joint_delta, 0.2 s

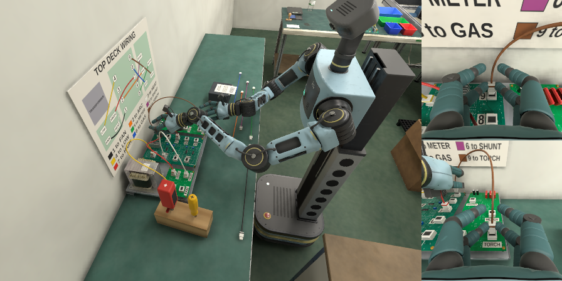R joints 33 12 -62 105 -32 -76 156, 568 0 102, 97 -1 -26, 0 -100 2, 17, tips 18 -17 131, 19 17 131, -19 13 130, -19 -11 130. L joints 58 21 -58 69 7 -49 145, 756 138 100, 90 0 -44, 0 -100 0, 18, tips 19 17 131, 19 -17 131, -19 -12 130, -19 12 130. Torso joints 663. Base. Camera 371 840 822, 13 -67 -73, -98 -18 0

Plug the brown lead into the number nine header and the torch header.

R482492513489484518495500i500499500m500459468r500540469 L496495499489493509506499m500540468r500460469 B500500500
